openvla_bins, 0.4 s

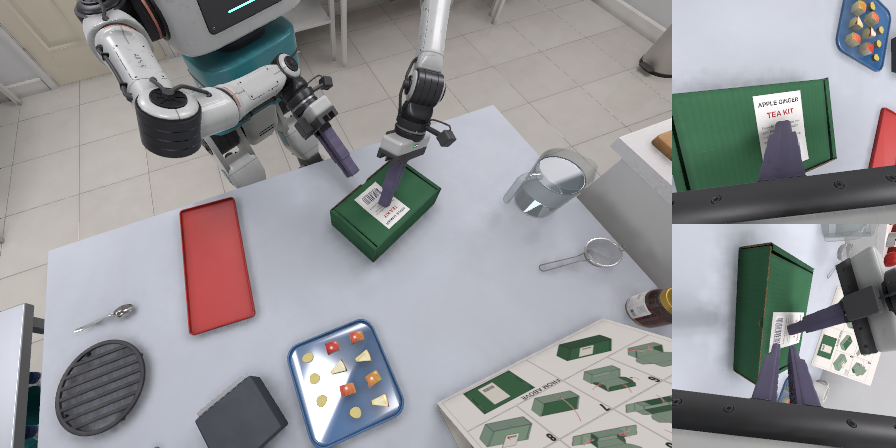R 35 -127 743, 58 78 23, 37 0 -93, 12. L 118 -56 753, -20 79 58, -65 33 -68, 0. Base. Camera 1496, -4 -47 -88

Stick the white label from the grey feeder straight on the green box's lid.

75 157 94 152 128 141 25 113 108 120 128 128 128 0 128 128 128
